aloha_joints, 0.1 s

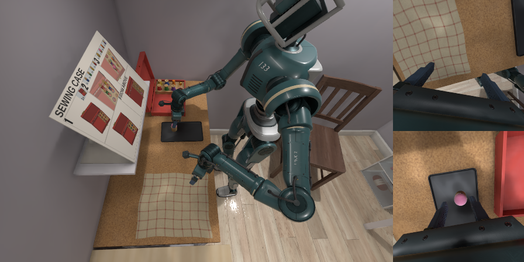R joints 28 3 -40 84 15 -96 34, 475 -42 85, 16 2 -99, 10 -100 0, 52. L joints 41 76 -67 124 63 -67 20, 354 302 155, 15 -8 -98, -50 -87 0, 110. Torso joints 509. Base. Camera 431 633 949, -8 -57 -81, -100 5 7
[0.717, 1.323, -1.166, 2.167, 1.097, -1.168, 0.352, 1.00, 0.492, 0.049, -0.692, 1.459, 0.258, -1.672, 0.590, 0.47, 0.509, 0.000, 0.000, 0.000]

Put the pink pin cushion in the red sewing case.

[0.717, 1.322, -1.166, 2.167, 1.097, -1.169, 0.352, 1.00, 0.488, 0.053, -0.691, 1.449, 0.259, -1.656, 0.585, 0.47, 0.509, 0.000, 0.000, 0.000]
